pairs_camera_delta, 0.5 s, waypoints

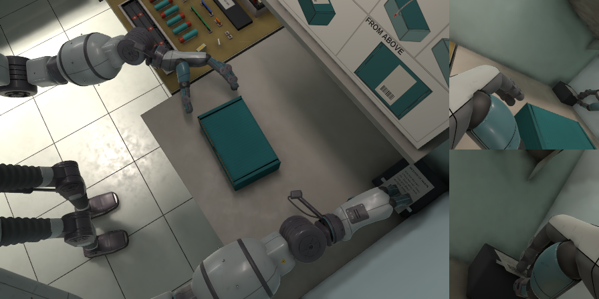R 394 120 837, 74 -1 67, 60 -45 -66, 11, tips 22 42 153, 30 73 154, 6 74 154. L -34 -152 968, 49 87 4, -86 49 -11, 119, tips 22 17 150, 30 -125 154, 6 -126 154. Base. Camera 934, -6 -33 -94

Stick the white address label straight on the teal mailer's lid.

R: position x=+2 y=-1 z=-1 grip=-6 thumb thumb_x=+0 thumb_y=+5 thumb_z=-1 index index_x=+0 index_y=-4 index_z=-1 middle middle_x=+0 middle_y=+1 middle_z=-1 | L: position x=+0 y=-3 z=-10 grip=-30 thumb thumb_x=+0 thumb_y=-17 thumb_z=+3 index index_x=+0 index_y=+18 index_z=+0 middle middle_x=+0 middle_y=+20 middle_z=+0 | base forward=+0 left=+0 turn_left=+0.0
